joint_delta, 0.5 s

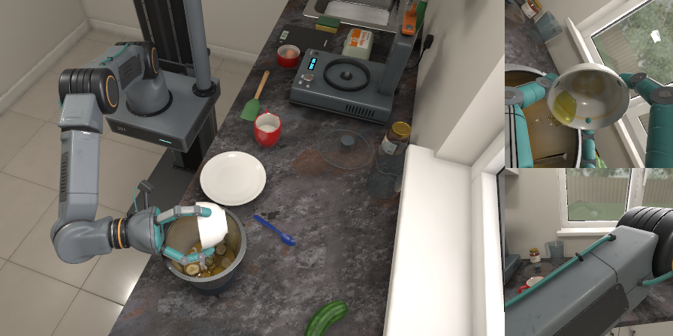R joints -21 56 61 48 114 -96, 548 458 258, -44 90 -4, 77 40 50, 83, tips 0 -51 146, 44 24 146, -41 23 146. Torso joints 539. Camera 828 656 916, -55 -19 -81, -33 94 0

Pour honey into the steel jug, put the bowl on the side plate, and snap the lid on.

R495485492478465540485t500506500i486495498m514494498
